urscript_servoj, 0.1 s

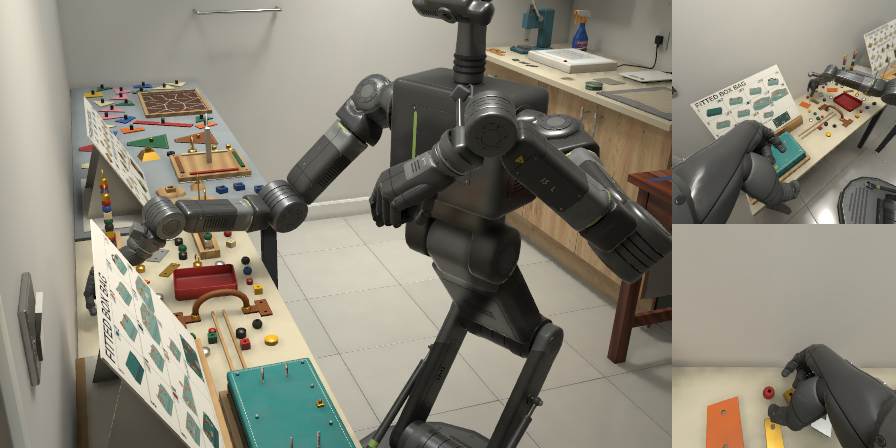R joints 37 21 -6 68 6 -64 57, 645 -384 48, 30 25 -92, 64 -77 0, 29, tips 15 17 124, 15 77 126, 6 43 74, -10 40 66, -21 39 60. L joints 75 52 -39 99 103 -91 15, 431 203 375, -27 -28 -92, -76 65 2, 29, tips 15 -16 124, 15 -78 125, 6 -44 74, -10 -41 66, -22 -39 59. Torso joints 344. Base. Camera 1232 872 826, -64 -65 -41, -71 70 1
servoj([0.6433, 0.3673, -0.1004, 1.1876, 0.1002, -1.1124, 0.9983]) # right
rq_move(179) # right
set_thumb([0.015, 0.017, 0.124]) # right
set_index([0.015, 0.077, 0.126]) # right
set_middle([0.006, 0.043, 0.074]) # right
set_ring([-0.010, 0.040, 0.066]) # right
set_little([-0.021, 0.039, 0.060]) # right
servoj([1.3039, 0.9113, -0.6785, 1.7305, 1.8014, -1.5916, 0.2541]) # left
rq_move(177) # left
set_thumb([0.015, -0.016, 0.124]) # left
set_index([0.015, -0.078, 0.125]) # left
set_middle([0.006, -0.044, 0.074]) # left
set_ring([-0.010, -0.041, 0.066]) # left
set_little([-0.022, -0.039, 0.059]) # left
set_torso([0.344])
set_base([0.000, 0.000, 0.0000])

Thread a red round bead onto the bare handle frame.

servoj([0.6500, 0.3506, -0.1085, 1.1356, 0.0840, -1.0681, 1.0065]) # right
rq_move(201) # right
set_thumb([0.015, 0.021, 0.124]) # right
set_index([0.015, 0.071, 0.126]) # right
set_middle([0.006, 0.043, 0.073]) # right
set_ring([-0.010, 0.040, 0.065]) # right
set_little([-0.021, 0.039, 0.059]) # right
set_index([0.015, -0.077, 0.125]) # left
set_middle([0.006, -0.043, 0.074]) # left
set_ring([-0.010, -0.041, 0.065]) # left
set_little([-0.021, -0.039, 0.059]) # left
set_base([0.000, 0.000, 0.0001])
